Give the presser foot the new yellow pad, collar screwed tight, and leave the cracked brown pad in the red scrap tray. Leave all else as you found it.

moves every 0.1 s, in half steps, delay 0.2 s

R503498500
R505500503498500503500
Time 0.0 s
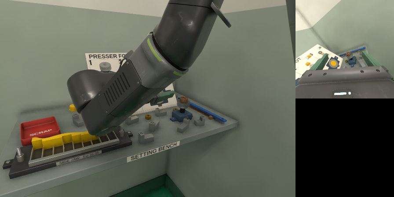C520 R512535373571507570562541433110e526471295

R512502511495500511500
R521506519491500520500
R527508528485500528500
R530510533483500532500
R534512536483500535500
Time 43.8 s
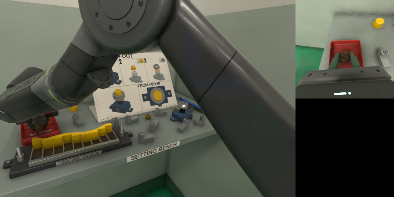C520 R406581376460577549577500563032e498495300

hold
hold
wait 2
R506478495
R511454495502502501509
R518434513503508502500
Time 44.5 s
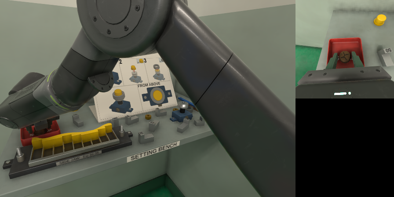C520 R407581375460577549577500563044e498495300

R521434539505514503500
R520454575507522505500
R521484603508528503500
R520506614509528504500
R523508614509524504500
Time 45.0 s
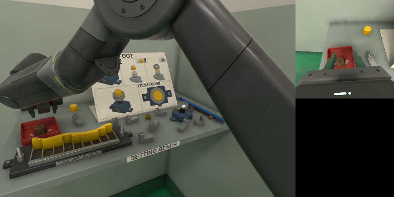C520 R411569386465574557585500553053e501495304

R526510609508520506500
R526512602507518505500
R521510578505514503500
R515506552504510501500
R510500524
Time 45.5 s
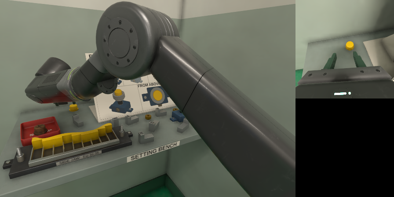C520 R416572415475569568594500535053e497509317

hold
R503498500
hold
R502500501
R499510509
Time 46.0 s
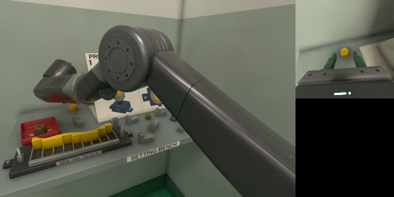C520 R417573420477568569595500532053e497512319

R496522517499500502500
R492534526
R489538529
R492534526
R496524519
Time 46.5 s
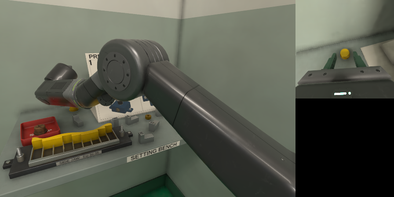C520 R416579424476568569595500532053e494521323

hold
R503502502
hold
R503498500500498500460
R501498498500498500460
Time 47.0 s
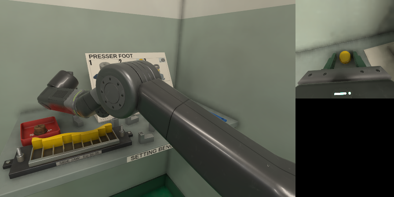C520 R415583428476568569595500532053e493526325

R503498500500500500460
R503498500502500501460
hold
hold
hold
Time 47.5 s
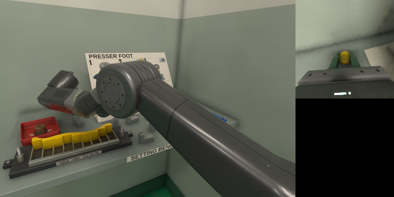C520 R414583428476568569594500533032e493526324

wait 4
R507482490
R509462480
R514436466
R521428453498498499500
R530432436498496499500
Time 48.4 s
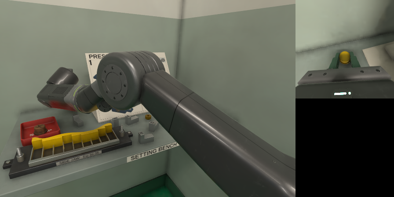C520 R416575423475568569594500533032e495517322

R538446422497494500500
R543456411498492499500
R547460408498490499500
R550462411498490499500
R559464417496492499500
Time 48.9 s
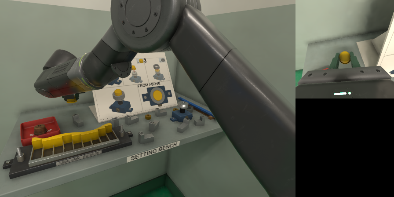C520 R425563403471568567592500539032e507490309

R573468427
R586470440498500499500
R598474461498504499500
R605480479497508498500
R611486495497512498500
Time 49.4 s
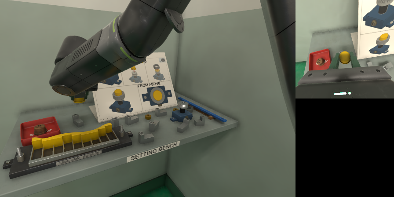C520 R445555386470570565591500541032e525471297

R610490507498514499500
R612492515498516499500
R612492518498516499500
R612494518498516499500
R611494519500516500500
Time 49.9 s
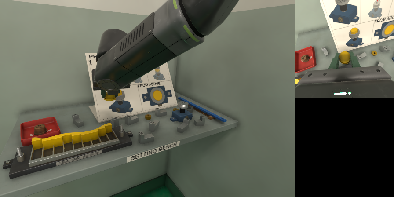C520 R474552388479571567595500530032e541463293

R610496521500518500500
R610498524500518500500
R608500527501518498500
R609502530503518500500
R606504533503518500500
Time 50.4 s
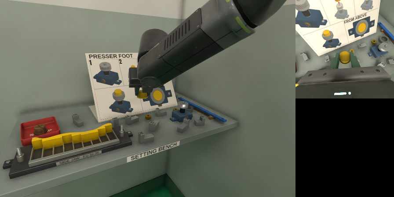C520 R506552395490571570599500513032e553459292

R606504533503520500500
R605504535503520500500
R604506536504520501500
R594516534503516500500
R579526531503514500500
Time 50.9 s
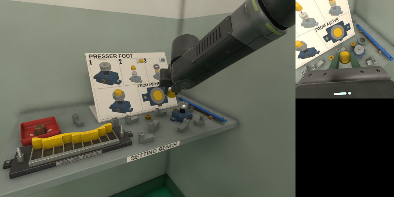C520 R534554404502569572600501496032e560459295

R547534523
R520536514501504498500
R504522505
hold
hold
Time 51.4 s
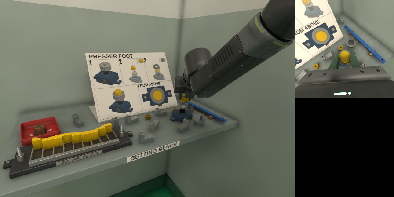C520 R542561409507569572600500491032e561461303

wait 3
R498498499
hold
hold
R500498497
hold
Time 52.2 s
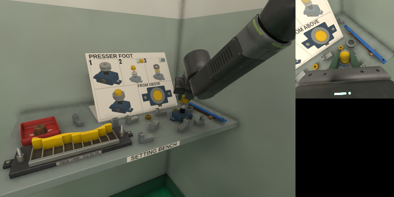C520 R542561409507569572600500491032e561461303

hold
R502498501
R501498506
R501500508
R500500510
R502500511
R502500511
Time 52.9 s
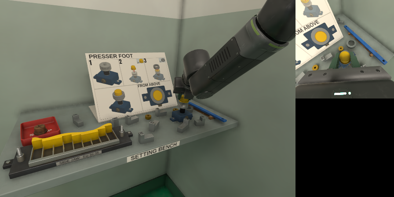C520 R542561411507569572600500491032e561462304

R500500510502500501500
R500500507
R502504504
R502508501
R500510500
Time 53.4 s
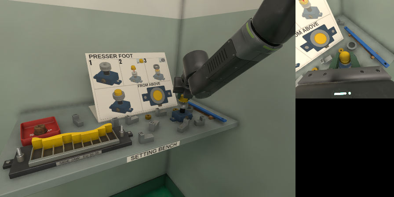C520 R542562414506568573600500491032e561463306

R500510497
R500508497
hold
R501500498
hold
